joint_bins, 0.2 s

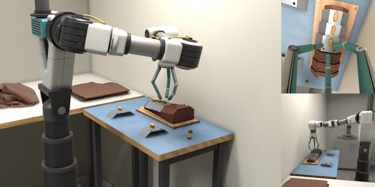R joints 78 23 -84 105 80 -93 98, 531 15 946, -2 2 -100, 96 -29 -3, 31, tips 0 -22 200, 19 11 199, -19 11 199. Torso joints 411. Camera -468 -1450 1486, 49 83 -28, 86 -51 -1

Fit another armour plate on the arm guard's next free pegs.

127 145 130 153 129 126 138 46 128 128 128 128 128 128 128 128 128 128
